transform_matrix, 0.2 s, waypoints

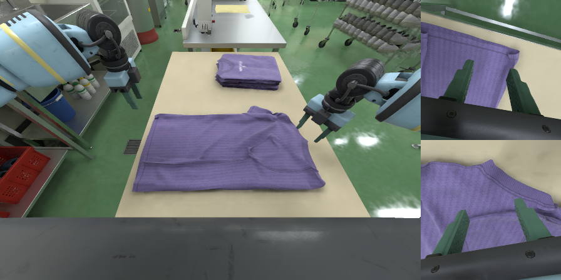R 505 -352 888, 0 1 -100, -82 -57 -1, 63. L 595 262 954, 0 0 -100, 100 2 0, 46. Base. Head 0 55. Camera 188 -1 1289, 57 0 -82, 0 -100 0
right matrix: 0.567 -0.824 0.004 0.505 -0.824 -0.567 0.009 -0.352 -0.006 -0.008 -1.000 0.888; gripper: 0.063
left matrix: -0.023 1.000 -0.003 0.595 1.000 0.023 -0.001 0.262 -0.001 -0.003 -1.000 0.954; gripper: 0.046
base: 0.000 0.000 0.000
head: 0.000 0.961

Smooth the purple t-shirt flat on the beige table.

right matrix: 0.568 -0.823 0.002 0.550 -0.823 -0.568 0.008 -0.328 -0.005 -0.006 -1.000 0.904; gripper: 0.051
left matrix: -0.024 1.000 -0.005 0.608 1.000 0.024 -0.001 0.259 -0.001 -0.005 -1.000 0.947; gripper: 0.050
